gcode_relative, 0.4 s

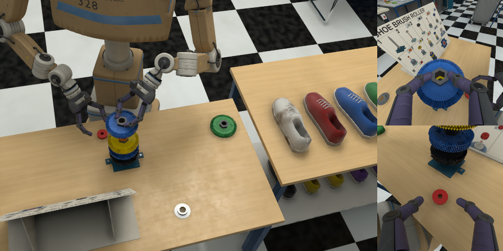R 299 -24 46, 36 59 -72, 85 -52 0, 67, tips 0 -42 146, 0 42 147. L 396 104 247, 63 -50 -60, -62 -79 0, 28, tips 0 22 146, 0 -22 146. Base. Camera 1206 317 1381, -59 1 -81, -11 99 9

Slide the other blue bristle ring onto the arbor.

T1 G91 G1 X0.1 Y0.5 Z-0.2 A0.0 B0.0 C0.0 S67.6
T2 G91 G1 X0.5 Y0.3 Z-29.4 A0.0 B0.0 C0.0 S12.7
